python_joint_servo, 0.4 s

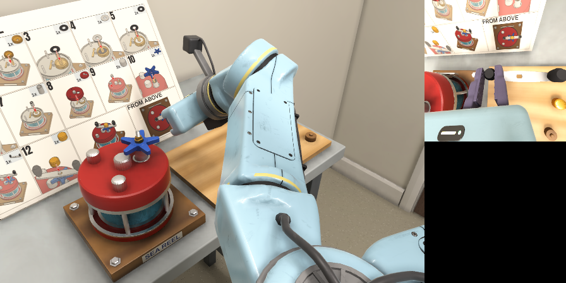R joints -78 89 -96 124 110 77 94, 585 208 115, 80 13 -59, 17 -99 1, 18. Torso joints 475. Camera 137 515 449, 62 -52 -59, -65 -76 -1
arm.servo_j([-1.365, 1.551, -1.681, 2.164, 1.925, 1.352, 1.633])
arm.gripper.move(0.018)
torso.move(0.475)

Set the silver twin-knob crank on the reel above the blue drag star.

arm.servo_j([-1.484, 1.459, -1.820, 2.086, 1.703, 1.270, 1.850])
arm.gripper.move(0.000)
torso.move(0.473)
